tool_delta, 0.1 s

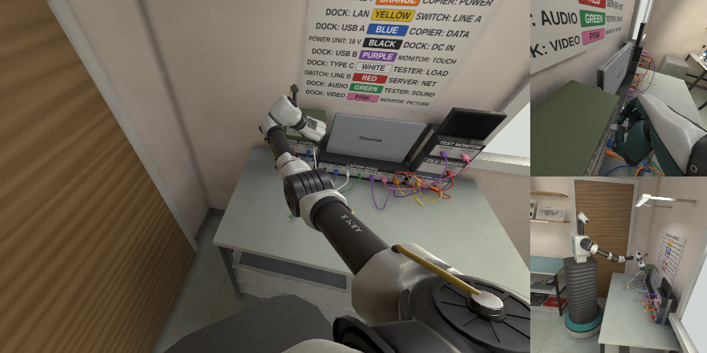R 190 496 672, 13 89 44, 98 -4 -20, 1, tips 13 35 107, 18 57 109, 7 45 63, -10 42 56, -22 42 51. Base. Head -21 47. Camera 1498, 0 73 68, 100 0 0

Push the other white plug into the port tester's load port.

R507500502500501500499t507521486i505480485m500500500r500500500l501499501 B500500500 E500500
